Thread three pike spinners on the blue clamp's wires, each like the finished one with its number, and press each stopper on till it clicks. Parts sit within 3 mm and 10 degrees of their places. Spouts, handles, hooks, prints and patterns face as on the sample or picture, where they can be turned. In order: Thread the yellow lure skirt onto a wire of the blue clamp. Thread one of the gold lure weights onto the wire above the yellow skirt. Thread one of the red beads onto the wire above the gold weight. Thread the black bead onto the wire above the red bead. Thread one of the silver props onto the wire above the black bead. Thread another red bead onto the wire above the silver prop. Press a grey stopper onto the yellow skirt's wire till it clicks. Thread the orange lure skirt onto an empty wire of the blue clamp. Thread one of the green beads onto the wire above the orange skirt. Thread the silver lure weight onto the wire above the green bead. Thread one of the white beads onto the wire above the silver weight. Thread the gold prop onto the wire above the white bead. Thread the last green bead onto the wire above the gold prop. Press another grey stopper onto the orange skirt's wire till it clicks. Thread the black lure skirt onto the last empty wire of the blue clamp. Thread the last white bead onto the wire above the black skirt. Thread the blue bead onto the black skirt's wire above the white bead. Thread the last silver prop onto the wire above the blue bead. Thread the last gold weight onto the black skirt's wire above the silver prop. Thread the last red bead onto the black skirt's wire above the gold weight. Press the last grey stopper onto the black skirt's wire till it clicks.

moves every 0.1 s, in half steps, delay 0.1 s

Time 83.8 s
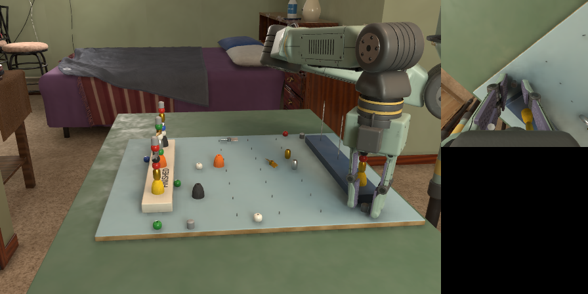C521 R559579398500600500416500554027e535531483

hold
R500502500
hold
hold
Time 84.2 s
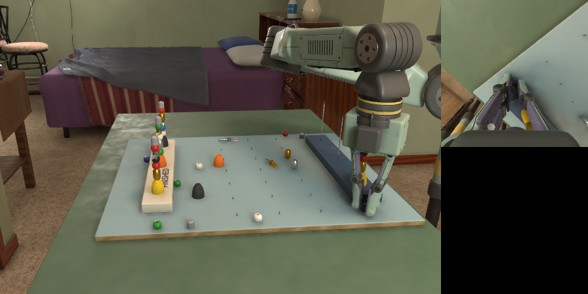C521 R559579398500600500416501554010e535531484

hold
hold
hold
hold
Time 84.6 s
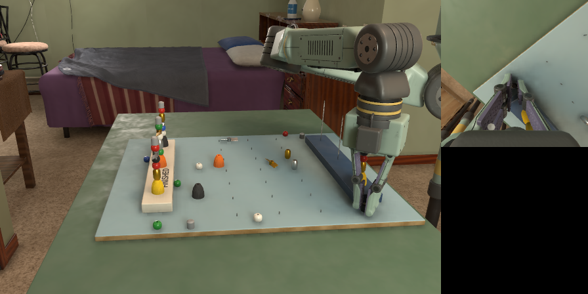C521 R559580398500600500416501554009e535531484

hold
R500484500
R500466500
R501438504501506502500
